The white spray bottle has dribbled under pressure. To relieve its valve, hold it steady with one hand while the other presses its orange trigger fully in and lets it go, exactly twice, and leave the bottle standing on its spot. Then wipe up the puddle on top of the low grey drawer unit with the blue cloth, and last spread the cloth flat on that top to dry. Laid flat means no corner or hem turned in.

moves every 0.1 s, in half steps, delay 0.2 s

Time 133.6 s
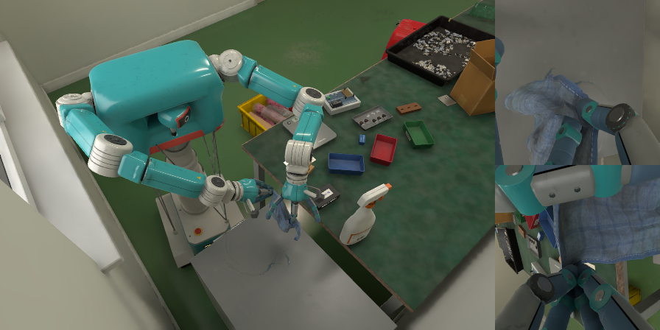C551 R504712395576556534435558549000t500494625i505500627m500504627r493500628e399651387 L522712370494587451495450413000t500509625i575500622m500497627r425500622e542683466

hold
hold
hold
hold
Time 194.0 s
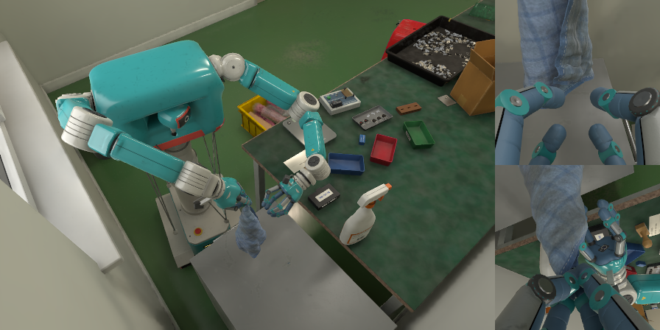C551 R486691373554582519542454578000t500498623i506500628m500504627r493500628e393630390 L505727387422540451439435545032t500523623i522500623m500477623r477500623e541705486

hold
hold
L498496501
hold
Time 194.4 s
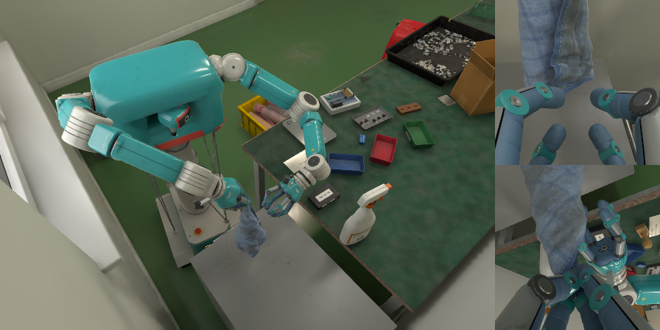C551 R486691373554582519542454578000t500498623i506500628m500504627r493500628e393630390 L505727387422540451439435544032t500523623i522500623m500477623r477500623e541705486

hold
hold
L500498497500504500500t500497500i498500500m500502500r503500500
L501498494500506503500t500496499i495500498m500505499r506500498
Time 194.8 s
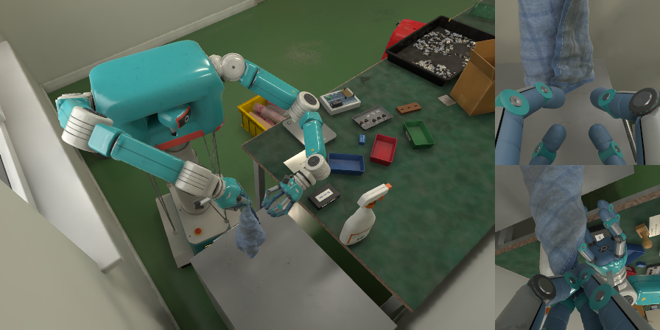C551 R486691373554582519542454578000t500498623i506500628m500504627r493500628e393630390 L505727387422540452439435545032t500523623i522500623m500477623r477500623e541705486

L502500489500510503500t500489495i484500493m500516493r517500492
L504500482498516501500t500497499i496500499m500503499r504500499
L504498475498520501500t500493497i490500496m500509496r510500496
L503498473498522501500t500505503i507500504m500493504r492500504
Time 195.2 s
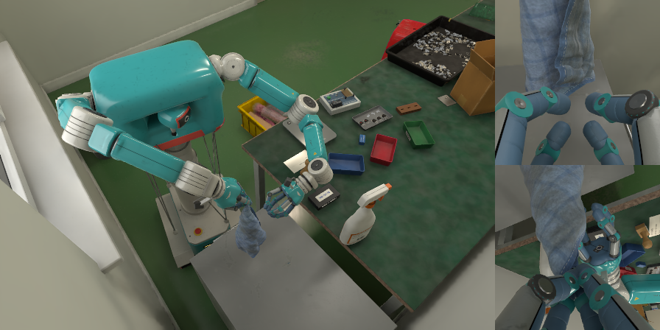C551 R486691373554582519542454578000t500498623i506500628m500504627r493500628e393630390 L505727384418538458443434550014t500515620i513500619m500487619r488500619e539705479

L505500477498522501500
L503500480498518501500
L501498487498512501500i504500501
L500496493500508500500
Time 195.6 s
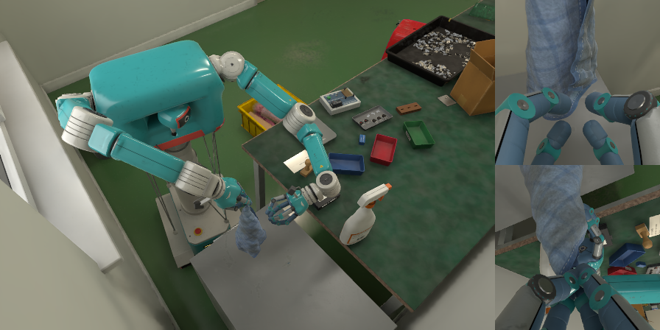C551 R486691373554582519542454578000t500498623i506500628m500504627r493500628e393630390 L506727379412537471453434559024t500519623i518500623m500481623r482500623e534702465

L500496497500504500500
hold
hold
hold
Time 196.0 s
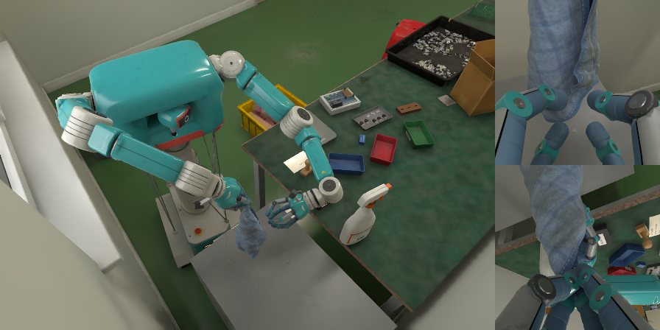C551 R486691373554582519542454578000t500498623i506500628m500504627r493500628e393630390 L506727378410536474456434561026t500520623i520500623m500480623r481500623e532701461

hold
hold
L496498501t500497499i497500499m500504499r503500499
L492500499t500493497i491500496m500510496r509500496
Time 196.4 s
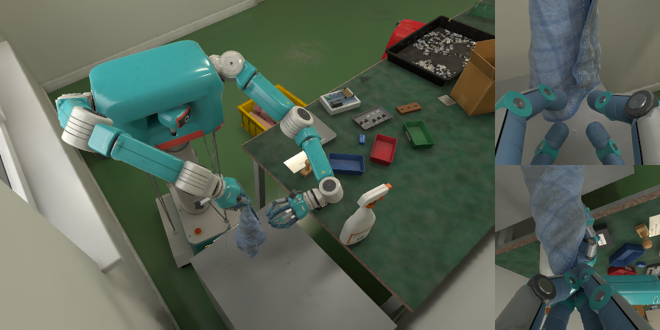C551 R486691373554582519542454578000t500498623i506500628m500504627r493500628e393630390 L506727378411536474456434560026t500520623i520500623m500480623r481500623e532701461

L486502498t500497499i497500499m500504499r504500499
L483504497t500494497i492500496m500508496r508500496
L479506495t500503502i503500502m500496502r496500502
L475508493m500495502
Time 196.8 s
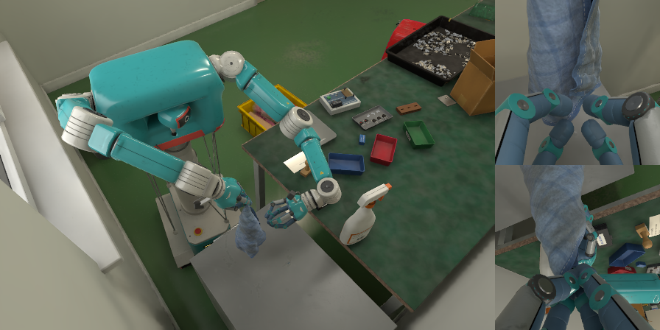C551 R486691373554582519542454578000t500498623i506500628m500504627r493500628e393630390 L504728377411536474456434560014t500515621i514500621m500487621r487500621e531702461

L477506495t500504502i505500503
L480504497
L486504498
L490502500t500496500i496500500m500503500r503500500
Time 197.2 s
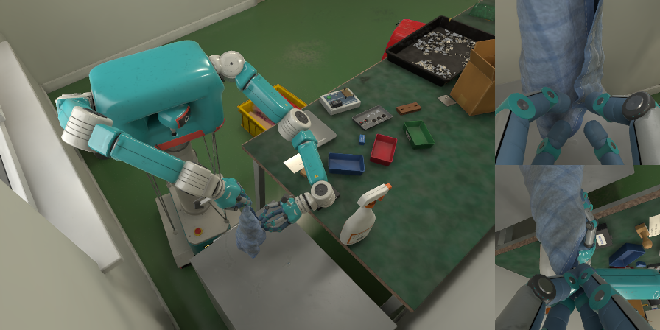C551 R486691373554582519542454578000t500498623i506500628m500504627r493500628e393630390 L499730376411536474456434560022t500518623i517500623m500483623r483500623e530703460

Lt500496499i494500498m500505498r505500498
L496496505t500487494i482500491m500518491r518500491
L497496507t500497499i496500499m500504499r504500499
L500496507t500490495i486500492m500514493r513500493
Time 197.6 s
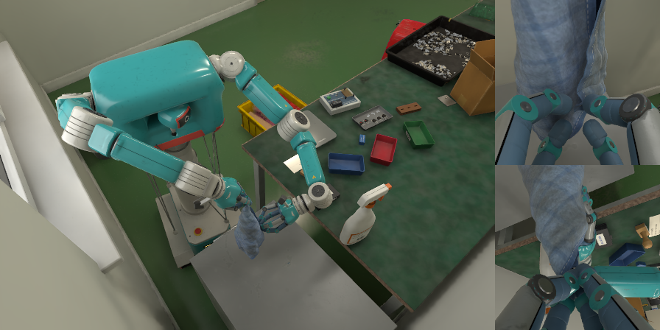C551 R486691373554582519542454578000t500498623i506500628m500504627r493500628e393630390 L498731376411536474456434560010t500512621i510500621m500489620r489500620e529704460

Lt500484489i478500483m500522484r521500484
Li478500483r522500484
Lt500483489i477500482m500522483r521500484
Lt500481486i473500477m500525478r524500480
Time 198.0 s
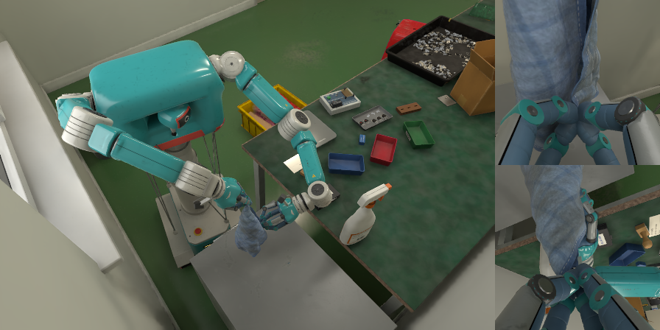C551 R486691373554582519542454578000t500498623i506500628m500504627r493500628e393630390 L498731376411536474456434560000t500508620i506500619m500494619r495500618e530704461

Li473500477m500526478r525500479
Lt500482486i473500476m500526477
Lt500505504i504500504m500495505r494500505
Lt500503504i503500504m500496505r496500505
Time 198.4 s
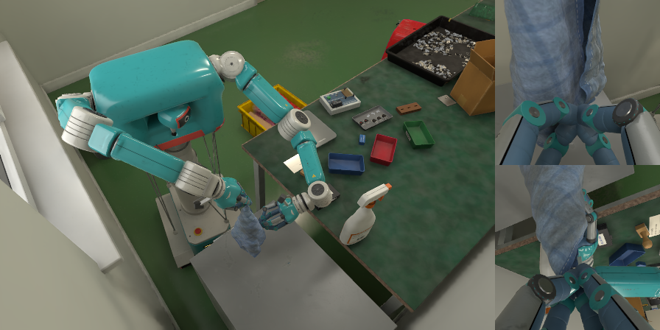C551 R486691373554582519542454578000t500498623i506500628m500504627r493500628e393630390 L498731376411536474456434560000t500506619i505500619m500494618r495500618e530704461

Lt500501503i501500503m500498504
Lt500497501i497500501m500503501r501500502
Lt500495500i496500500m500505500r503500501
Lt500494500i495500500m500506500r504500501
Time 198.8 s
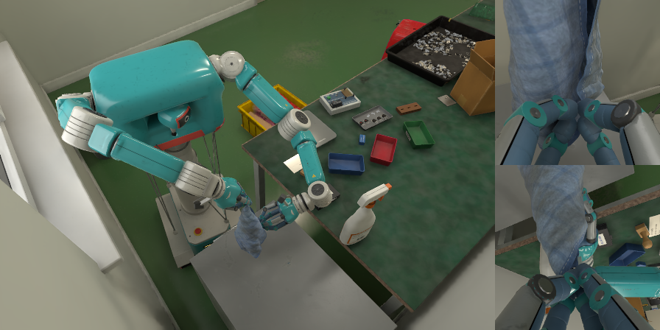C551 R486691373554582519542454578000t500498623i506500628m500504627r493500628e393630390 L498731376411536474456434560004t500509624i508500624m500491624r491500623e530704461

Lt500493499i493500502m500507501r506500500
Lt500492499i492500501m500509501r508500502
Lt500491498i491500499m500510499r509500500
Lt500486492i480500490m500520490r518500490
